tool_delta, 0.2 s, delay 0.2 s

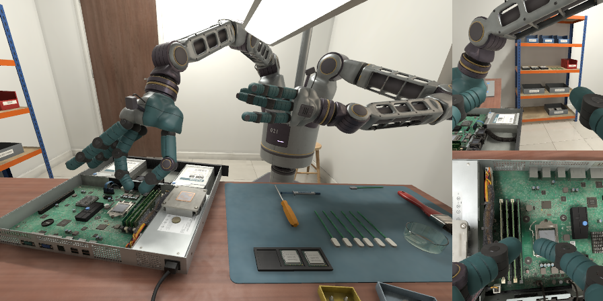R -216 270 455, -18 87 -45, -98 -10 19, 15, tips 0 -23 232, 37 157 213, 0 20 234, -37 164 206. L 70 63 690, -98 -16 13, 13 -1 99, 117, tips 0 74 232, 37 -164 207, 0 -71 234, -37 -164 206. Camera 358, 1 36 93, 100 -4 0

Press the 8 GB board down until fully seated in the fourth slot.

R488517503501493500499t500500500i500503496m500500500r500500500 L499499500500500500501t500500500i500500500m500500500r500500500
